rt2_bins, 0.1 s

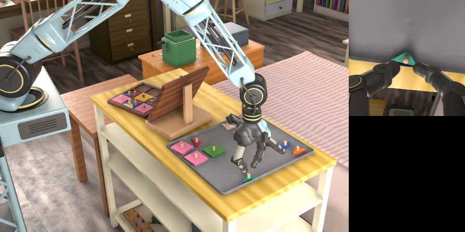R 677 -338 64, 0 0 -100, 97 22 0, 21, tips 0 -23 175, 30 126 156, 0 20 178, -30 126 156. Base. Camera -34 -1352 983, 35 79 -51, 90 -43 -4

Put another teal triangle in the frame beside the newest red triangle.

0 128 128 124 128 128 128 221 128 128 128 128 128 128 128 128 128 128 128 128 128 128 128
